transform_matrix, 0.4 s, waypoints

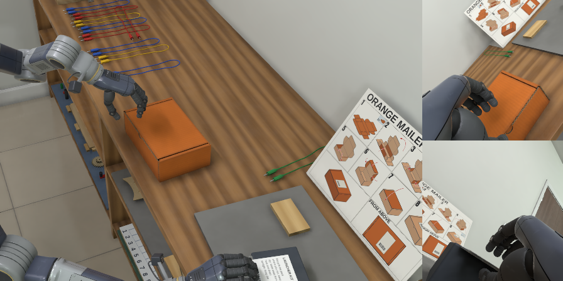R 707 -377 891, 93 -1 -37, 37 0 93, 26, tips 15 26 124, 21 67 125, 4 68 125, -12 68 122, -27 70 109. L 500 123 976, 17 -2 -98, -97 14 -18, 44, tips 15 -17 124, 21 -76 125, 4 -76 125, -12 -77 122, -28 -78 109. Base. Camera 429 -1085 1925, 19 73 -65, 98 -21 4
right matrix: 0.005 0.370 0.929 0.707 1.000 -0.002 -0.005 -0.377 0.000 0.929 -0.370 0.891; gripper: 0.026; thumb: 0.015 0.026 0.124; index: 0.021 0.067 0.125; middle: 0.004 0.068 0.125; ring: -0.012 0.068 0.122; little: -0.027 0.070 0.109
left matrix: -0.140 -0.975 0.174 0.500 -0.990 0.138 -0.022 0.123 -0.002 -0.175 -0.985 0.976; gripper: 0.044; thumb: 0.015 -0.017 0.124; index: 0.021 -0.076 0.125; middle: 0.004 -0.076 0.125; ring: -0.012 -0.077 0.122; little: -0.028 -0.078 0.109
base: 0.000 0.000 0.000

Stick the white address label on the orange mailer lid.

right gripper: 0.015; thumb: 0.015 0.032 0.124; index: 0.021 0.060 0.125; middle: 0.004 0.062 0.125; ring: -0.012 0.060 0.122; little: -0.027 0.063 0.109
left matrix: -0.140 -0.975 0.174 0.500 -0.990 0.138 -0.023 0.122 -0.002 -0.175 -0.984 0.976; gripper: 0.043; ring: -0.012 -0.078 0.122
